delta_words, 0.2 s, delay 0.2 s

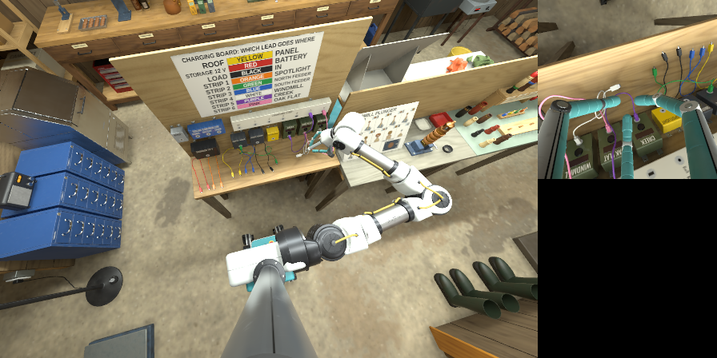R 219 820 506, -30 93 23, -81 -37 45, 25, tips 0 -19 200, 16 9 199, -17 9 200. Base. Camera 1048, 0 93 38, 100 1 0

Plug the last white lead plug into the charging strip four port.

R right 13 down 72 near 25 tipnear 27 cw 51 tipleft 9 close 1t500499500i500500500m500499500 B500500500
